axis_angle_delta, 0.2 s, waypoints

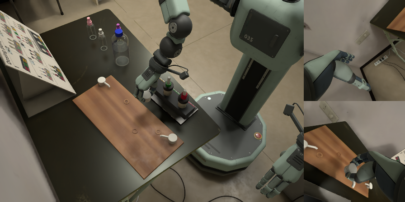R 506 -161 117, -1 0 -100, 98 -18 -1, 23, tips 13 22 104, 20 57 105, 6 57 105, -9 35 49. L 486 282 215, 0 0 -100, -100 0 0, 81, tips 13 10 103, 18 -89 104, 3 -89 105, -11 -90 102. Base. Camera 845 208 827, -39 -40 -83, -73 69 1

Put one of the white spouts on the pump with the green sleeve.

right position: -2.7 -0.3 1.8; rotation: -0.01 -0.05 -1.00 9.1; gripper: 0.8; thumb: 0.1 0.6 -0.2; index: -0.1 -0.3 -0.1; middle: 0.0 -0.4 -0.1; ring: 0.0 0.0 -0.1
left position: 0.0 -0.1 0.0; rotation: 0.27 -0.96 -0.02 0.1
base: 0.0 0.0 0.0
